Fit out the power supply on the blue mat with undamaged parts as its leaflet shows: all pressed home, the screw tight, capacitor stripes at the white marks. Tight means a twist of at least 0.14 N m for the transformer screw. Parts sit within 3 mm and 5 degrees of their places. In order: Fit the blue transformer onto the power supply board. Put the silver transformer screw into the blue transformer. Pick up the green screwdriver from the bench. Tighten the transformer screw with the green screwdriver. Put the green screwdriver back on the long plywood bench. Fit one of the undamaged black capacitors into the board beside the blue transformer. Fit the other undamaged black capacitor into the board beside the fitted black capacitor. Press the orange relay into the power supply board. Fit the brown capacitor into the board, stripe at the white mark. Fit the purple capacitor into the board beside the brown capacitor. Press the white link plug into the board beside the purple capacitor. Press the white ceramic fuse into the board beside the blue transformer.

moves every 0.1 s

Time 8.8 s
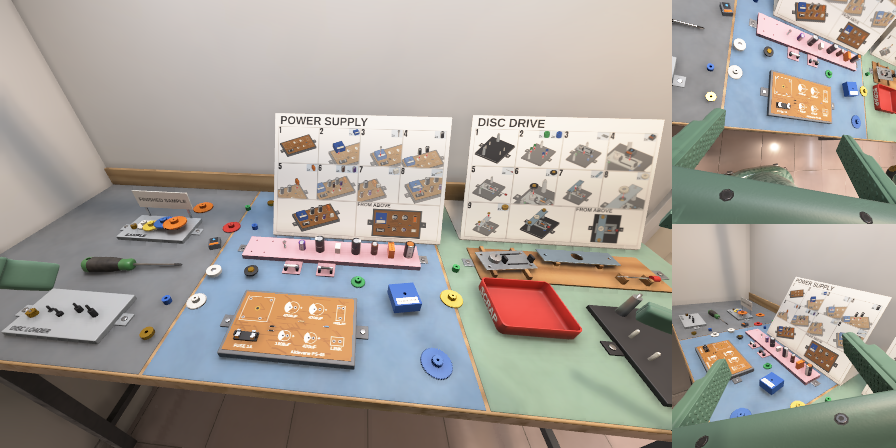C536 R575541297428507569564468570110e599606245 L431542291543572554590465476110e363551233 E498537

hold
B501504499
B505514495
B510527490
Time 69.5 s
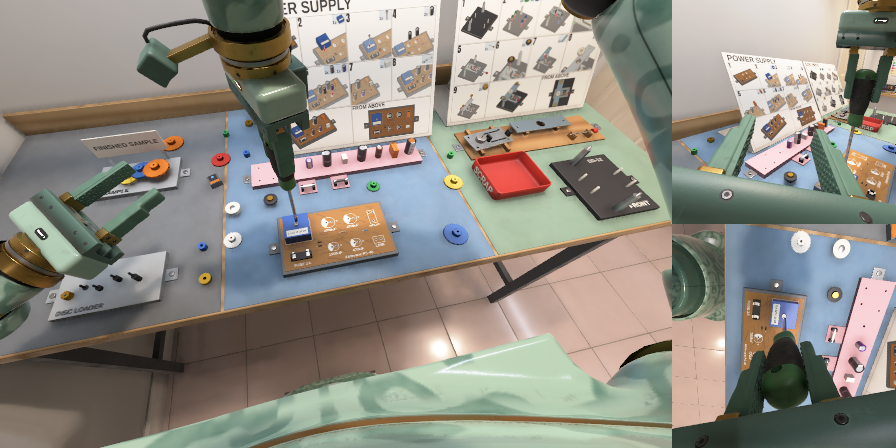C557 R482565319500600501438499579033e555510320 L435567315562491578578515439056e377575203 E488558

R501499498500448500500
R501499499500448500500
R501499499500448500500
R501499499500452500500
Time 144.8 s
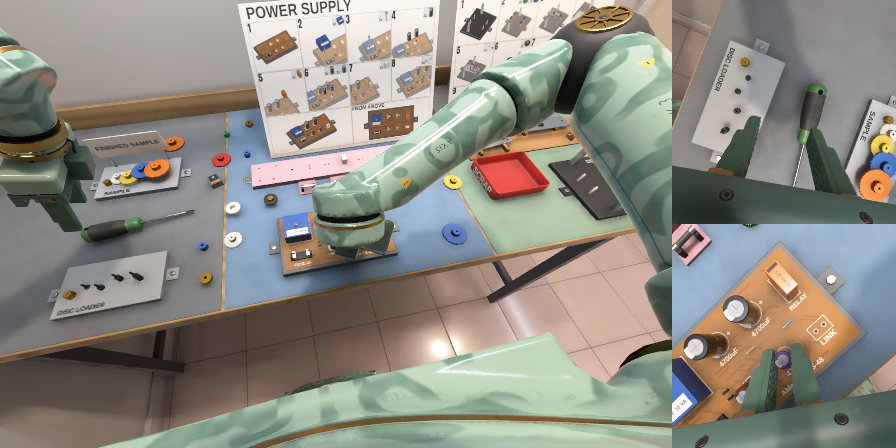C557 R511609314512592536595500469015e566534324 L398583312466593489465498594046e382504262 E488558

hold
hold
hold
hold
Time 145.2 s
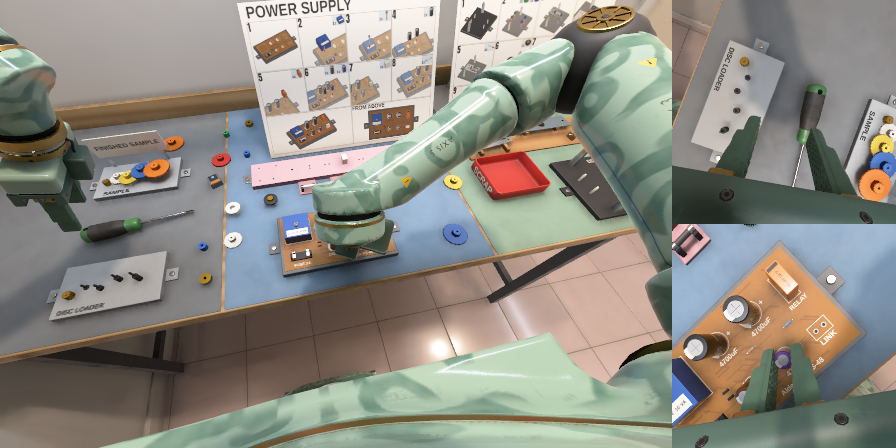C557 R511609313512593535595499469015e567534324 L398583312466593489465499594046e382503261 E488558

hold
R501499499
R501498499
hold
hold
R500499499
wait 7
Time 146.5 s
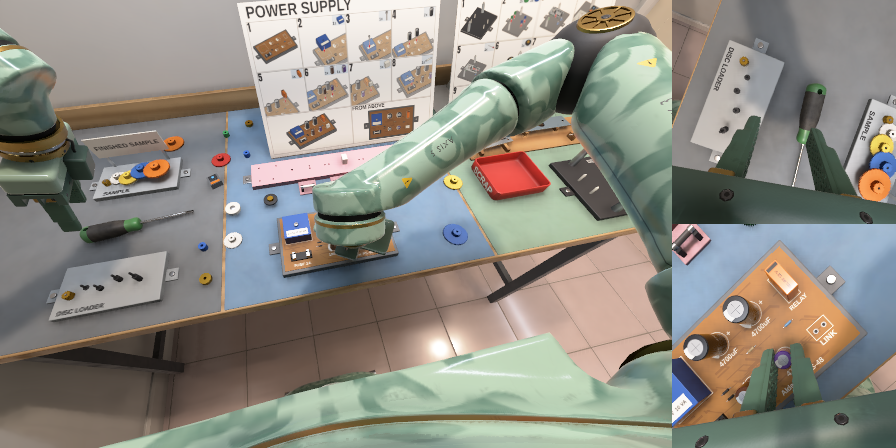C557 R511609313512593535595499469015e567534323 L398583312466593489465499594046e382503261 E488558

R500499499500500500510
R500499499500500500509
hold
R500500500
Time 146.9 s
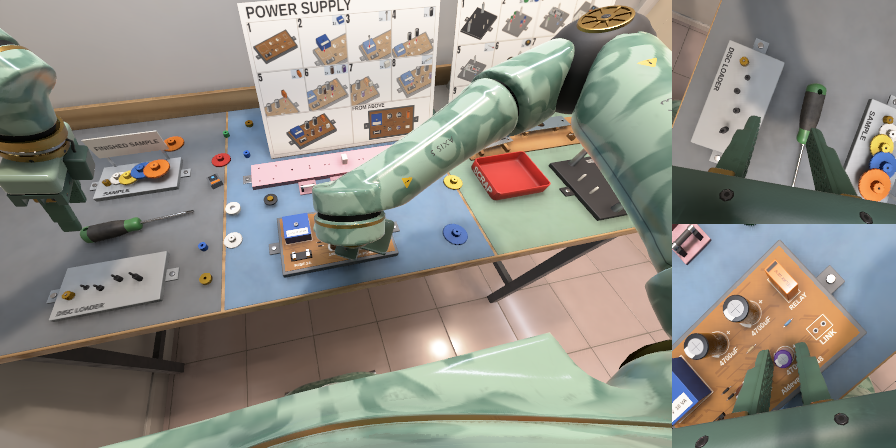C557 R511609313512593535595499469024e567534324 L398583312466593489465499594046e382503261 E488558

R500497500
R501484500
R501471504500499500500
R499470520499495500500
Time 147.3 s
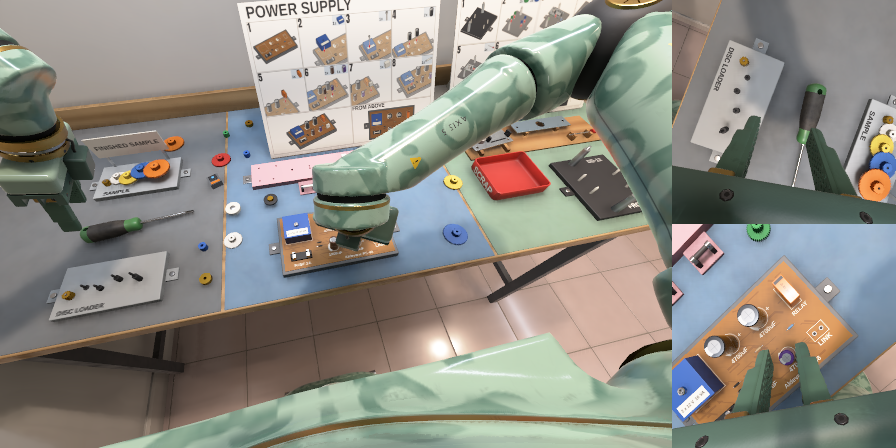C557 R511601315511593535596499471024e568530323 L398583312466593489465499594046e383503261 E488558

R497477536499492500500
R496487547500488500500
R495495551500486500500
R495499553500485500500
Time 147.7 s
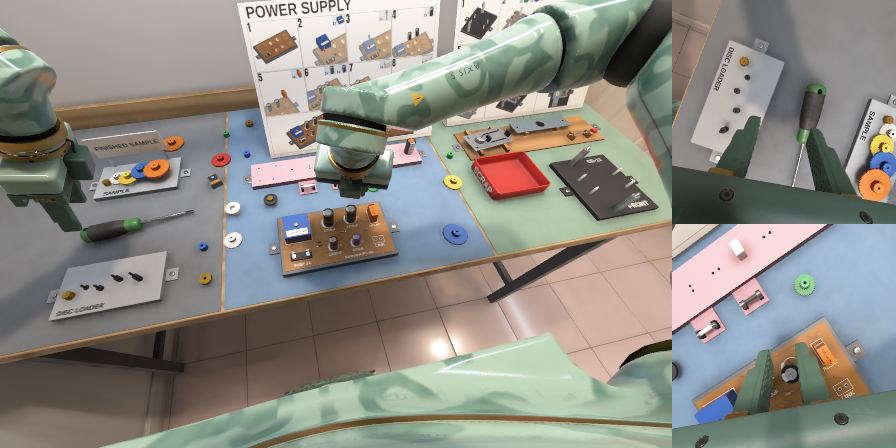C557 R509596336506593535599498489024e576525322 L398583312466593489465499594046e382503261 E488558

R495500553500484501500
R496500553500484501500
R496501552501485500500
R496505548501486500500
